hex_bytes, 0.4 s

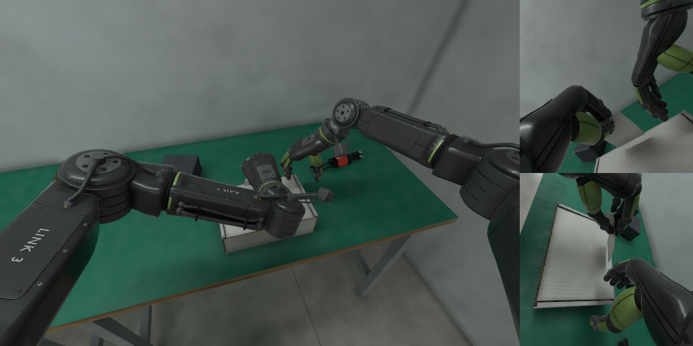R 123 491 487, 11 99 -1, -97 11 22, 65, tips 15 7 124, 21 87 125, 4 87 126, -13 87 122, -28 89 109. L 5 446 454, -15 79 60, 20 62 -76, 0, tips 15 -42 123, 21 -53 125, 4 -54 125, -12 -51 121, -27 -51 109. Base. Head -3 44. Camera 634, 0 70 71, 100 0 0

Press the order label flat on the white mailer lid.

8008008008008008005258008008008008008008008008008008008008008008008089D38797FC81481BFFF800800800800800800800800800800800800800800800800800800800800
